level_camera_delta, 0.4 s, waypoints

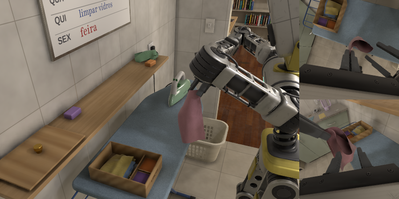R 192 521 961, -61 46 -64, -72 0 69, 44. L 195 482 885, -46 89 -7, 25 20 95, 2. Base. Camera 1653, -1 50 87, 100 2 0

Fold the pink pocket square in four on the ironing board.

R491506491500500500500 L500500500500500500501
